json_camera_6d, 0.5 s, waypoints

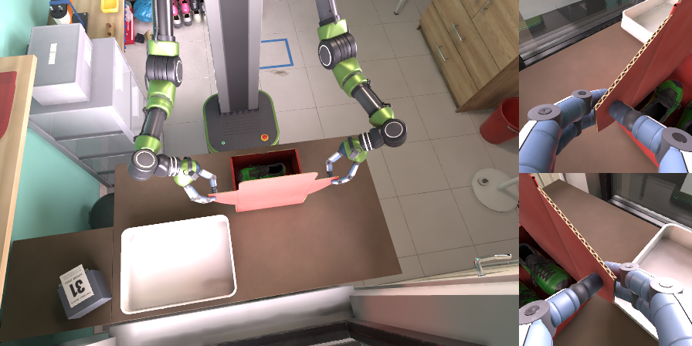R -154 74 979, 62 67 42, -59 74 -32, 2, tips 0 -11 144, 12 3 145, -12 13 146. L 250 20 1016, -49 81 32, -81 -56 20, 2, tips 0 12 144, 12 -3 144, -12 -11 146. Base. Camera 1171, 3 -38 -93
{"right": {"position": [-0.154, 0.074, 0.979], "rotation": [0.524, 0.046, -0.851, -0.587, 0.743, -0.321], "gripper": 0.002, "thumb": [0.000, -0.011, 0.144], "index": [0.012, 0.003, 0.145], "middle": [-0.012, 0.013, 0.146]}, "left": {"position": [0.250, 0.020, 1.016], "rotation": [-0.339, 0.161, -0.927, -0.806, -0.558, 0.198], "gripper": 0.002, "thumb": [0.000, 0.012, 0.144], "index": [0.012, -0.003, 0.144], "middle": [-0.012, -0.011, 0.146]}, "base": [0.000, 0.000, 0.000]}

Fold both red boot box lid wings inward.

{"right": {"position": [-0.153, 0.050, 0.989], "rotation": [0.487, 0.148, -0.861, -0.707, 0.646, -0.289], "gripper": 0.000, "thumb": [0.000, 0.000, 0.138], "index": [0.012, -0.005, 0.141], "middle": [-0.012, 0.004, 0.142]}, "left": {"position": [0.241, -0.003, 1.024], "rotation": [-0.278, 0.250, -0.927, -0.887, -0.436, 0.148], "gripper": 0.000, "thumb": [0.000, -0.001, 0.138], "index": [0.012, 0.004, 0.141], "middle": [-0.012, 0.001, 0.141]}, "base": [0.000, 0.000, 0.000]}
